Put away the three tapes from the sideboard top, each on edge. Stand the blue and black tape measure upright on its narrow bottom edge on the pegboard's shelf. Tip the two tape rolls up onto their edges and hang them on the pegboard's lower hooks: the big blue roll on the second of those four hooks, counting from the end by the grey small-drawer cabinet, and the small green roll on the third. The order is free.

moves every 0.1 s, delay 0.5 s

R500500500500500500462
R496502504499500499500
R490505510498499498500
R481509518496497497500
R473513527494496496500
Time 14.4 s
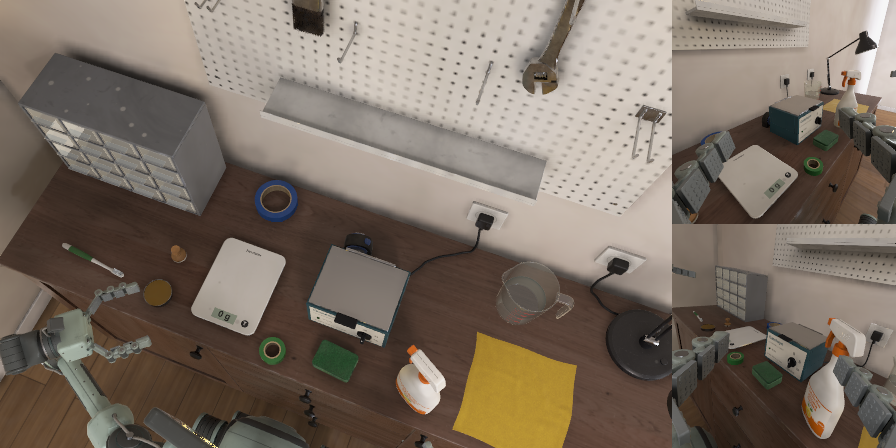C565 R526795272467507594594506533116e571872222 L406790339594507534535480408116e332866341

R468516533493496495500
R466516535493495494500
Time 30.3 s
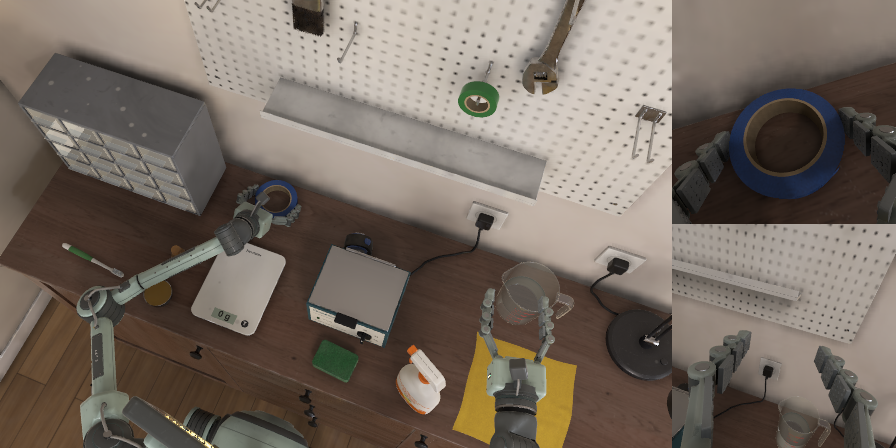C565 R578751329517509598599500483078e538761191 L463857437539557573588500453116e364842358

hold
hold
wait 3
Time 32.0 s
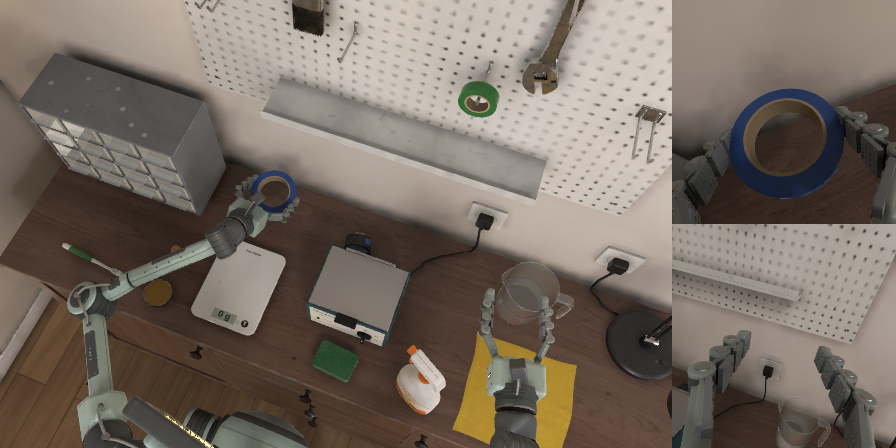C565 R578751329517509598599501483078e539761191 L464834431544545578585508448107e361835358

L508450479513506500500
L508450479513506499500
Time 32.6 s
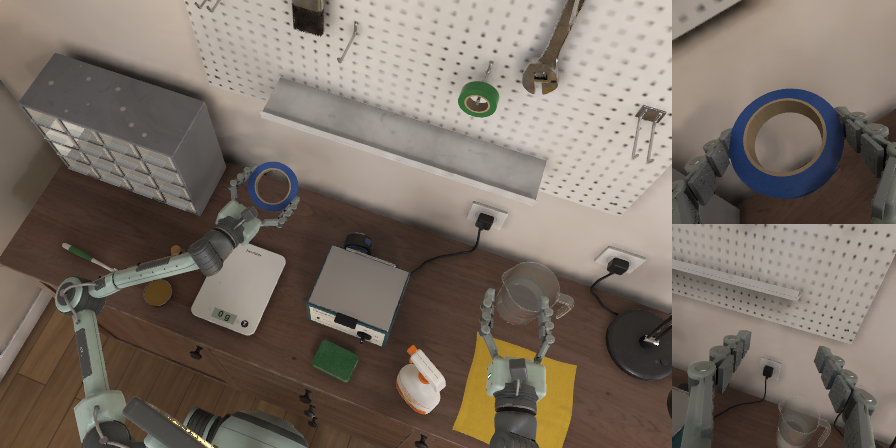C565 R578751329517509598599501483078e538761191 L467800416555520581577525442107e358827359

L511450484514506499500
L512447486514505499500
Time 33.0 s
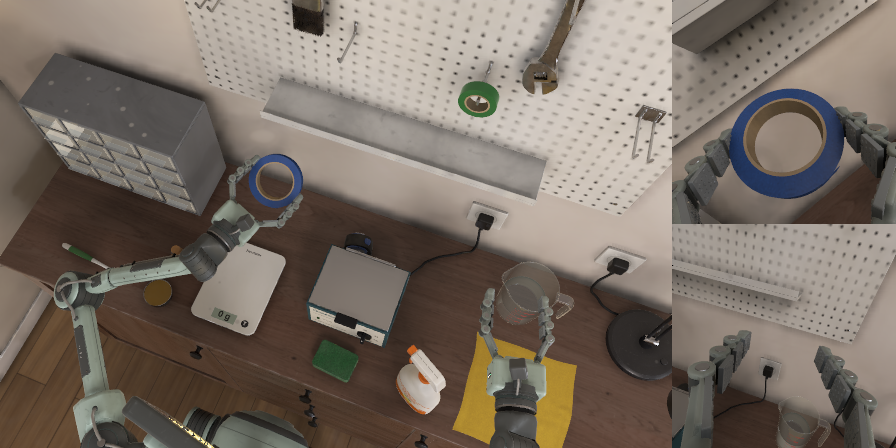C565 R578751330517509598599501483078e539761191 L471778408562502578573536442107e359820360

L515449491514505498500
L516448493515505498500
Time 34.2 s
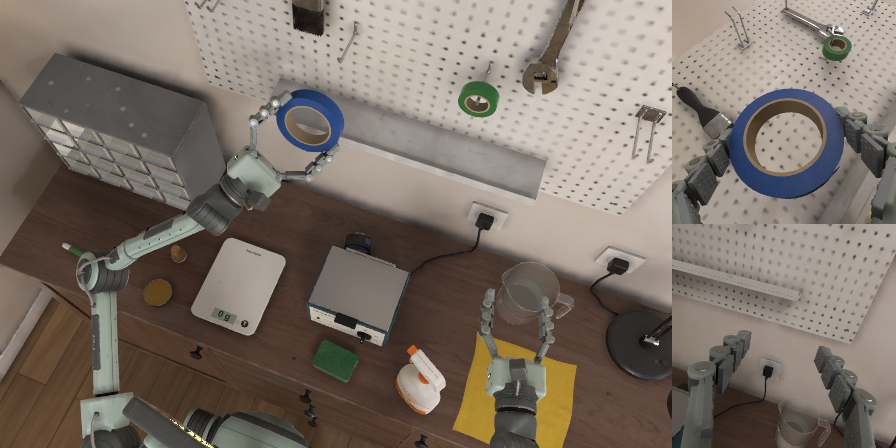C565 R578751329517509598599501483078e538761191 L493709398575454547564565460107e381794362

L501498501501500500500
L500500501
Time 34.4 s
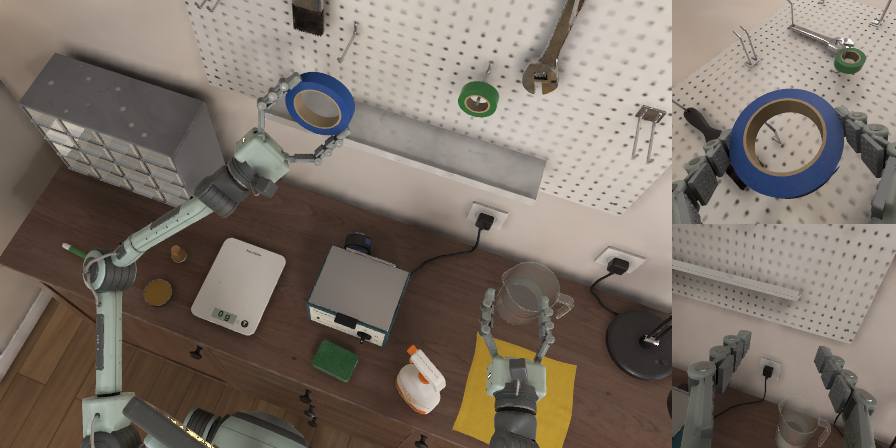C565 R578751329517509598599501483078e538761191 L497699400576448539565568465107e388787360

hold
L500500501
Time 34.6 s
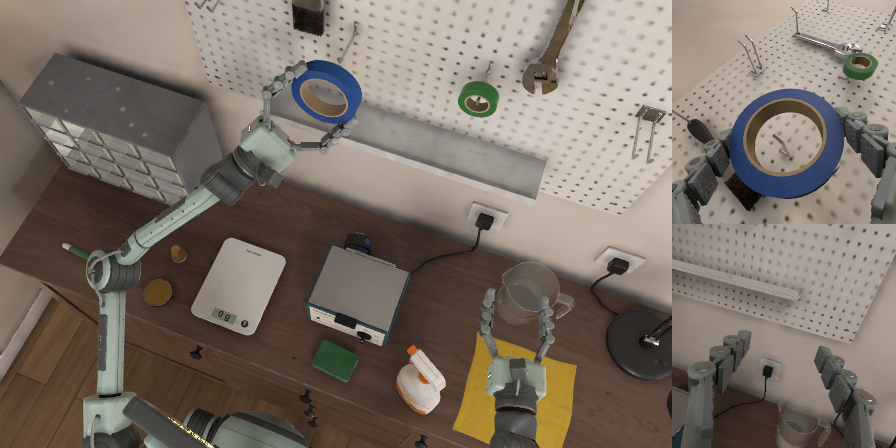C565 R578751329517509598599501483078e538761191 L499696401576446537565568467107e390784359

L502500507
L506499514
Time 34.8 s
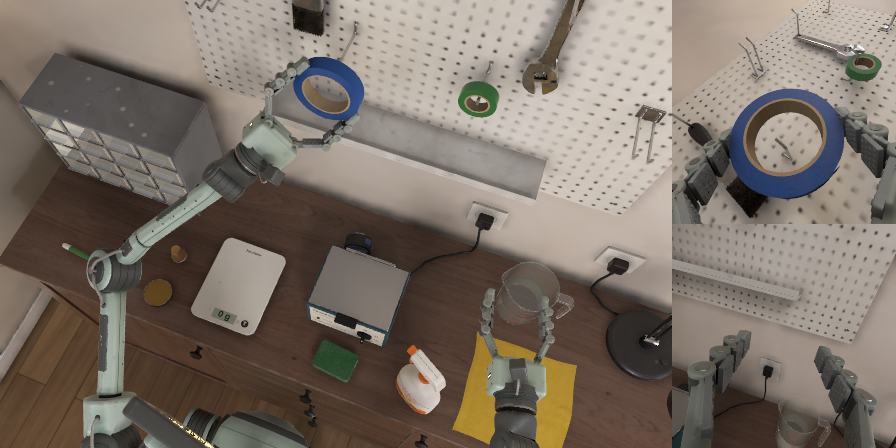C565 R578751329517509598599501483078e538761191 L499695401576445536565569468107e391783359

L509499521
L510499525
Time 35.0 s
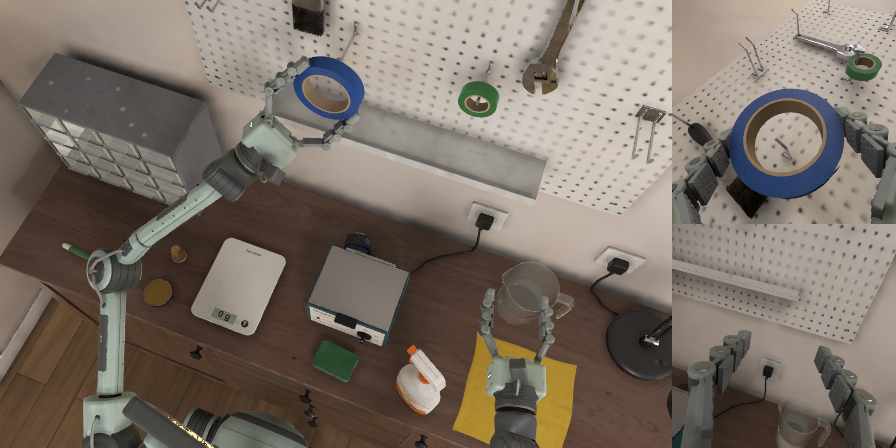C565 R578751330517509598599501483078e538761191 L499696401576445536565569468107e391783359

L508499525
L507500522
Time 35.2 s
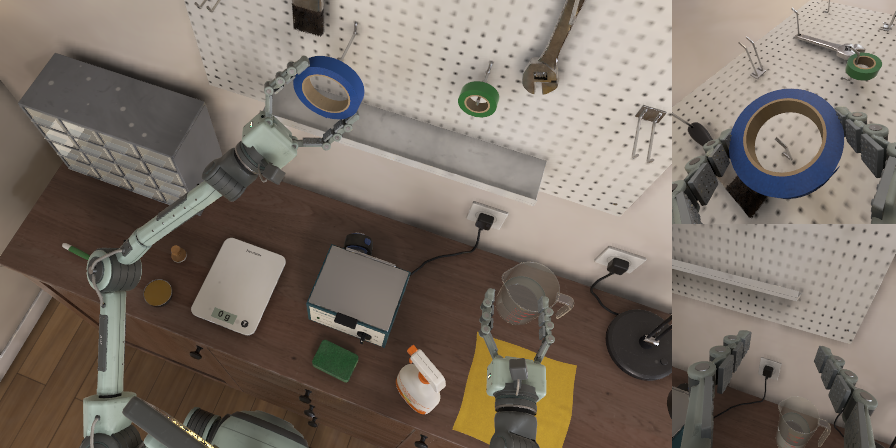C565 R578751329517509598599501483078e538761191 L500695401576445536565569468107e391783359

L505505516
L503510509
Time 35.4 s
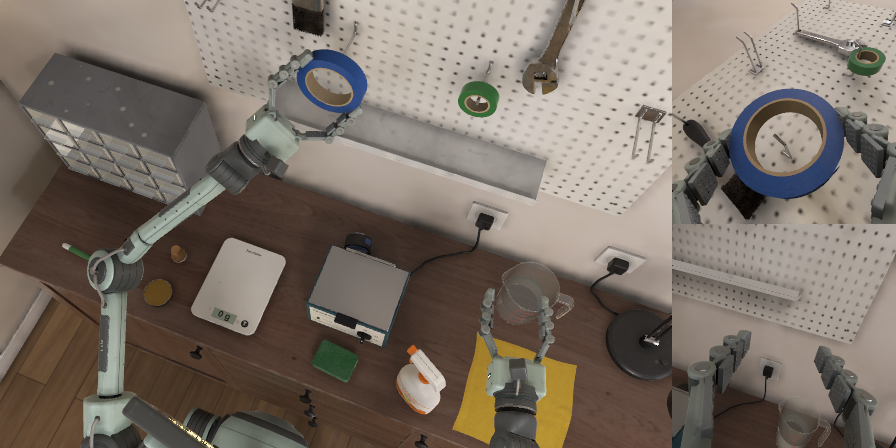C565 R578751330517509598599501483078e538761191 L502695407576445536565569467107e393780358

L502514506
L501514504
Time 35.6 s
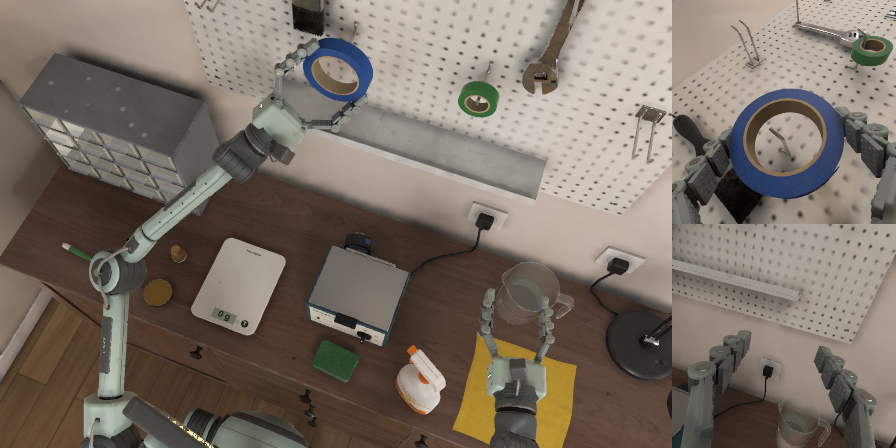C565 R578751329517509598599501483078e538761191 L504695411576445536565569467107e395778356

L501513503
L501511502500500500510
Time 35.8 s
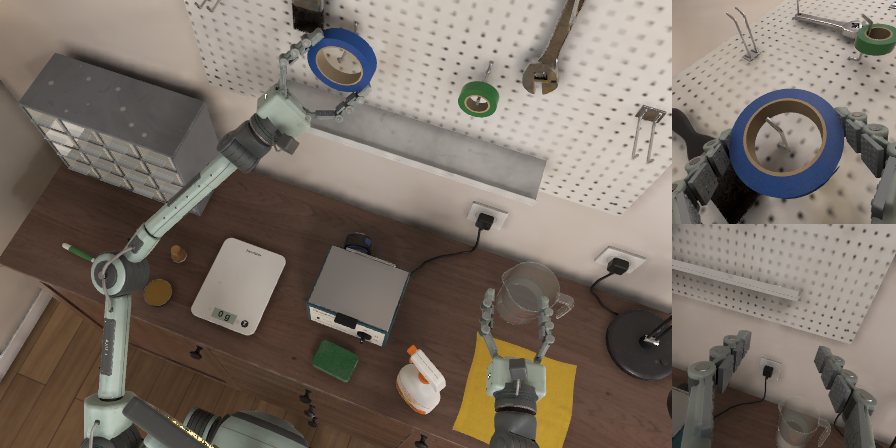C565 R578751329517509598599501483078e538761191 L505695415576445536565569468107e398774354

L500506501
hold
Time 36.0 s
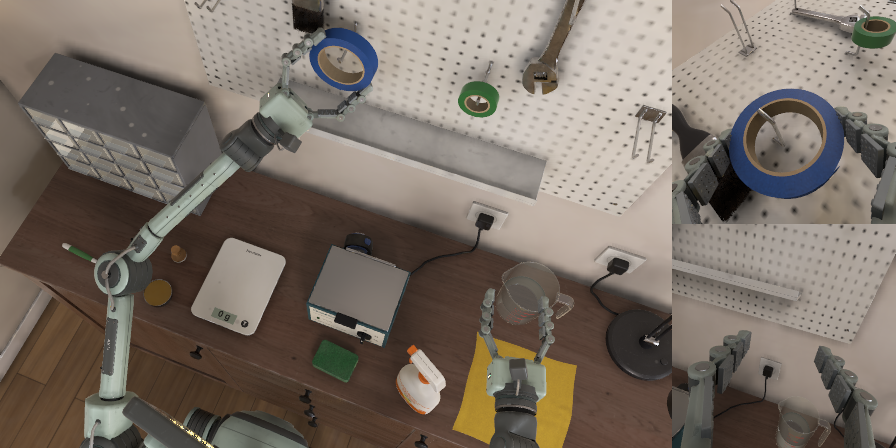C565 R578751329517509598599501483078e538761191 L506698417576445536565569468107e399775355

hold
hold
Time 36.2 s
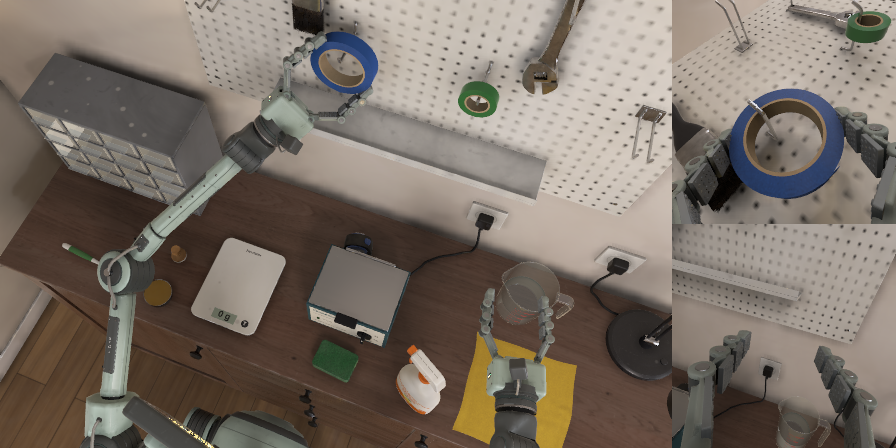C565 R578751330517509598599501483078e538761191 L506701418576445536565569468107e398779356

hold
hold
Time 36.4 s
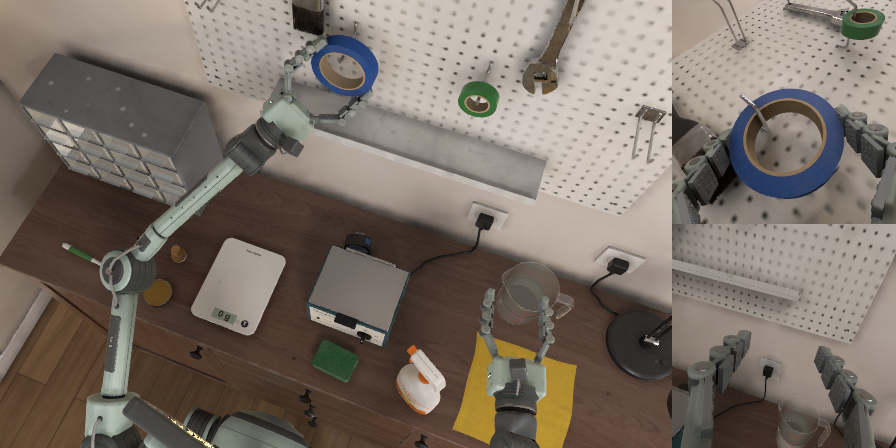C565 R578751330517509598599501483078e538761191 L506703418575445536565568468107e398781358

hold
L496502492
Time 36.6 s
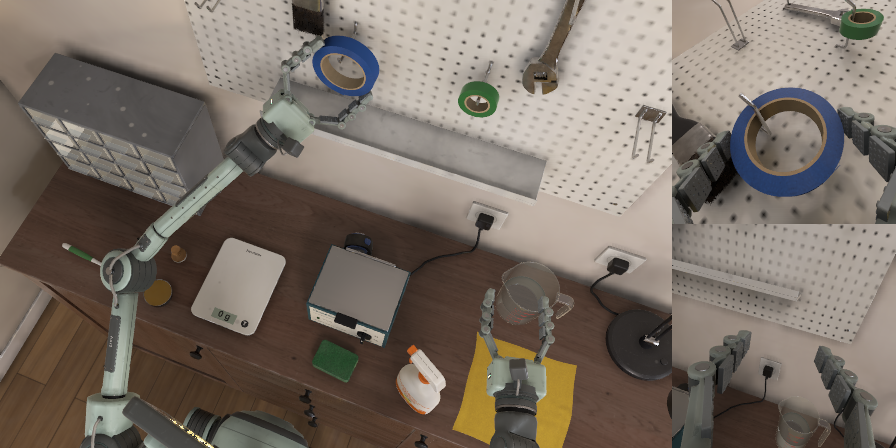C565 R578751329517509598599501483078e538761191 L506704418576445536565569468116e398782358

L491503483499500500500
L485506474498501501500e477520508
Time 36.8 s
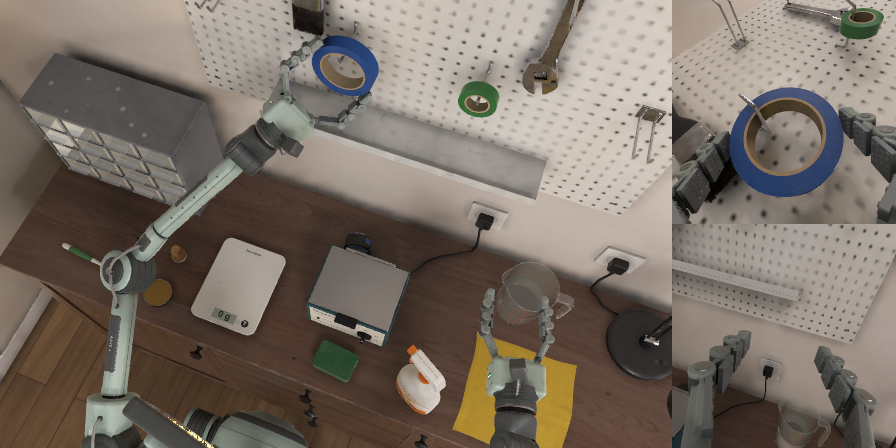C565 R578751329517509598599501483078e538761191 L506704418576445536565569468116e398782358

L481510467497502503500e469516506
L482518465493505505500e462505501
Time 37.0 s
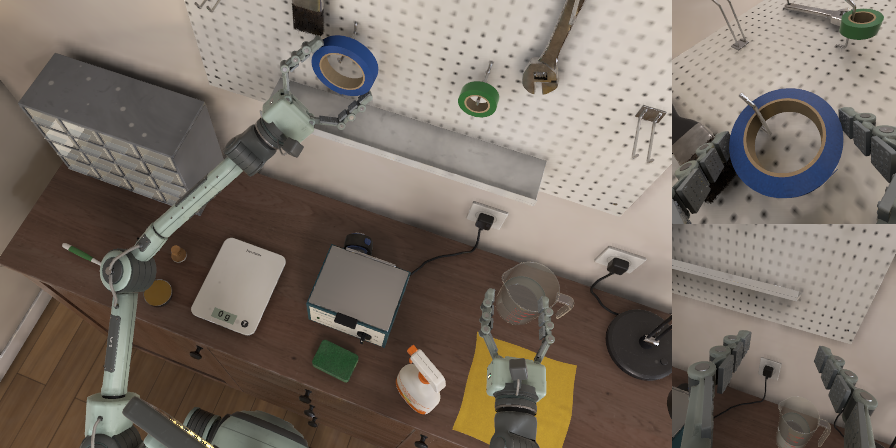C565 R578751329517509598599501483078e538761191 L506704418576445536565569468116e398782358

L486527468489507508460e454491493
L489534473487508511460e454484488
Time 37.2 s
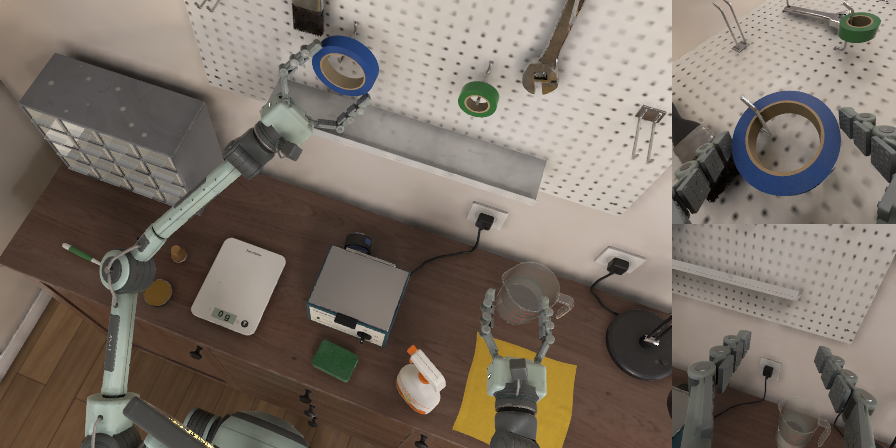C565 R578751329517509598599501483078e538761191 L505704416576446537565569468116e397784359

L492539476487508511460e458485486
L494542480487508511500e465487486
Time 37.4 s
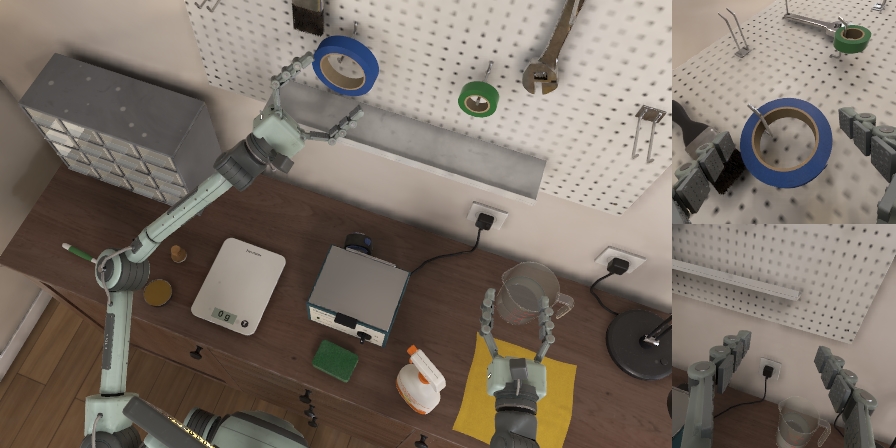C565 R578751330517509598599501483078e539761191 L501706410576447537564569466116e393788361

L496544483486508511500e471491488
L497545487486508511460
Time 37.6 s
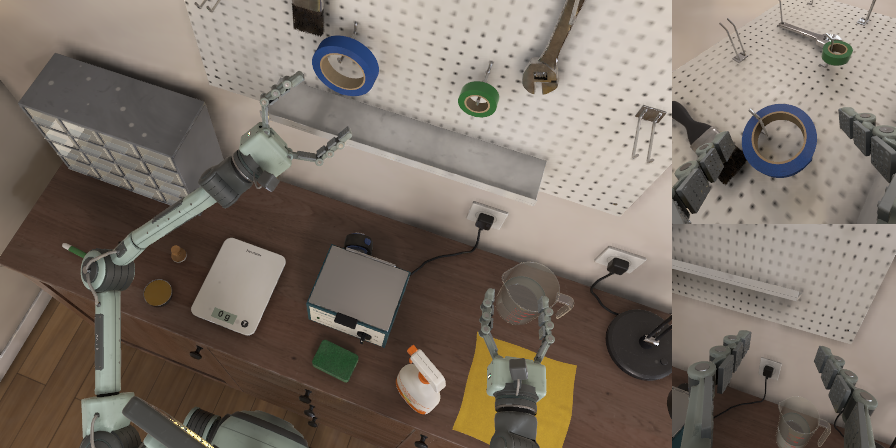C565 R578751329517509598599501483078e539761191 L497710402580453537559569459116e385791362

L499546490487508511460
L502548494487508511469
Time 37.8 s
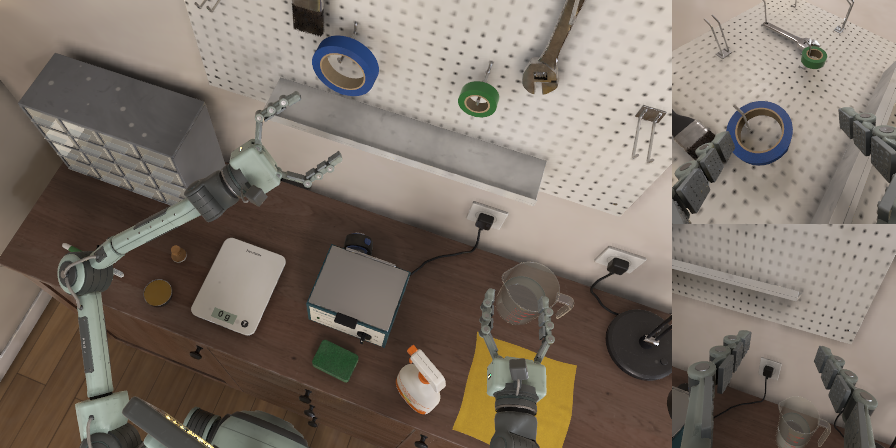C565 R578751329517509598599501483078e539761191 L494718396586464537551569449116e375788360

L504550498487508511500
L505550502487509510500
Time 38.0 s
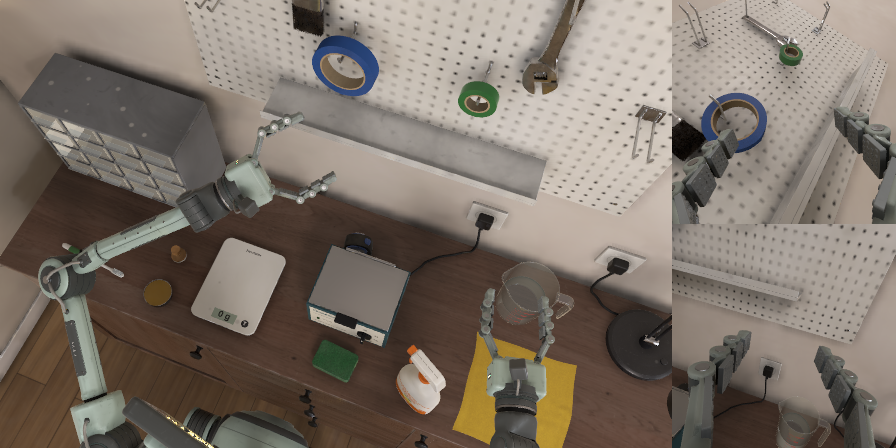C565 R578751329517509598599501483078e539761191 L493728392590474535543567439103e367786357

L506550506487508510500
L508551508487508510500
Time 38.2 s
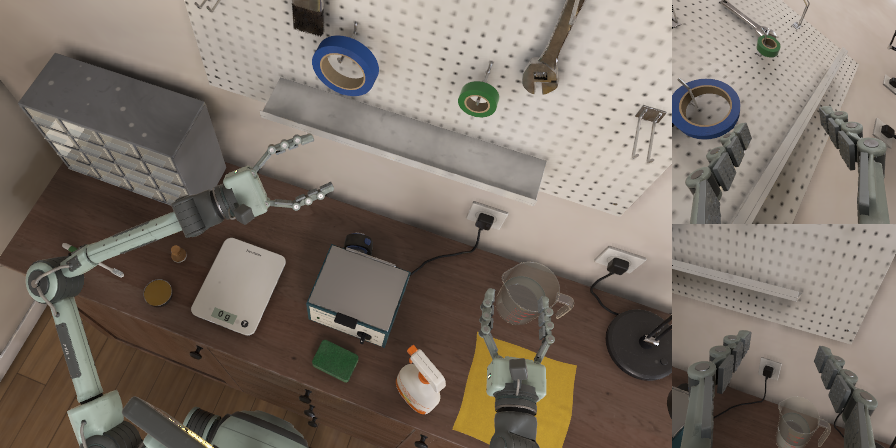C565 R578751329517509598599501483078e539761191 L492738389594485531533563430076e361785355

L509550510487508510500
L509551513487508510500
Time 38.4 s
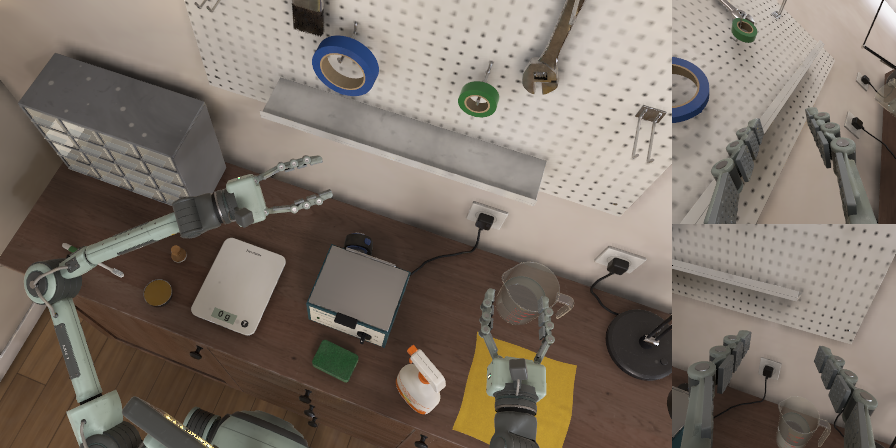C565 R578751329517509598599501483078e539761191 L493749388596496527524559423052e359788355

L510550514488508509500
L511550515489507508500
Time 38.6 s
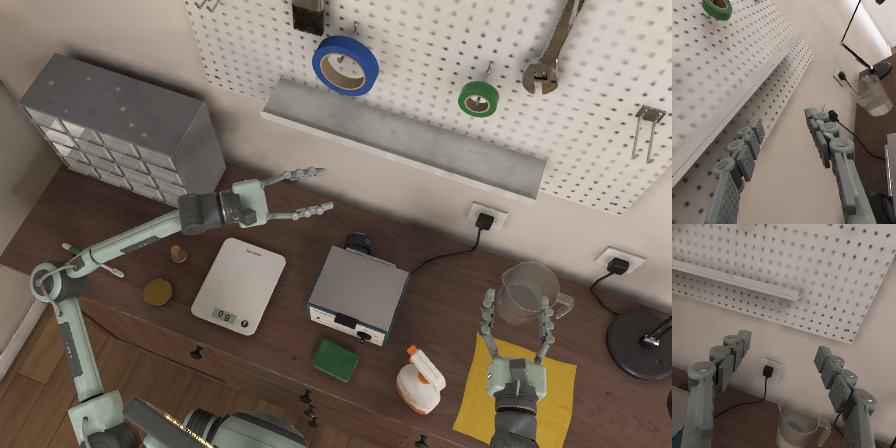C565 R578751329517509598599501483078e539761191 L494760389598506520514552416052e360793357

L511550515489507509500e521514506
L511550514489507509500
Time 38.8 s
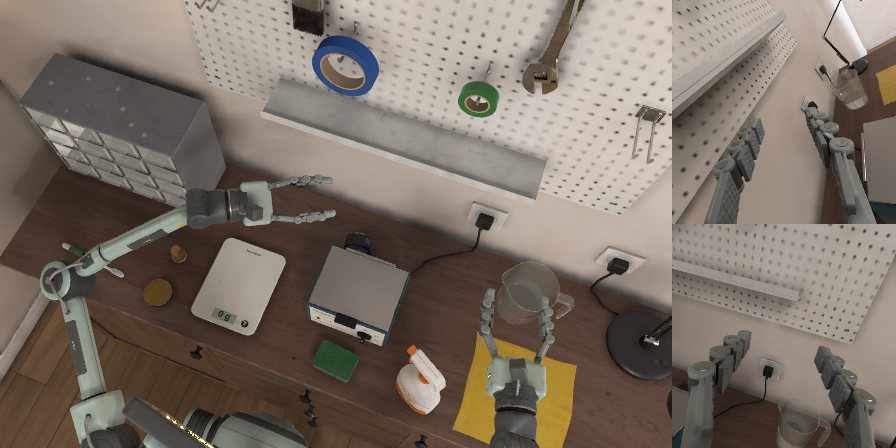C565 R578751329517509598599501483078e538761191 L496771391598515513505544410052e362798359

L512549513490506508500
L512549512491505507500
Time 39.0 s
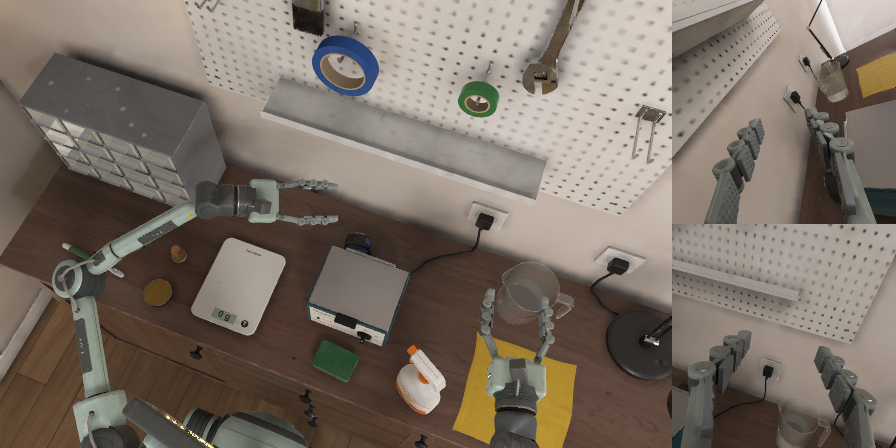C565 R578751329517509598599501483078e538761191 L498783394597523505496535406052e366803361

L511547511492505507500
L509541509493505506500
